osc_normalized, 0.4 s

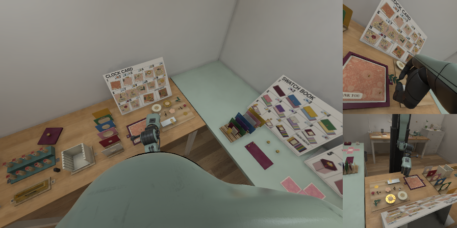R 544 -38 59, 21 -12 -97, 94 -24 24, 6, tips 22 37 129, 24 71 130, 8 54 78, -14 50 69. Base. Camera 98 -21 832, 53 -17 -83, -30 -96 0

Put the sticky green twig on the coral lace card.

[0.042, 0.204, -0.004, -0.165, -0.031, 0.665, 1.00, 0.000, 0.000, 0.000, 0.000, 0.000, 0.000, 0.000, 0.000, 0.000, 0.000, 0.000, 0.000, 0.000, 0.000, 0.000]
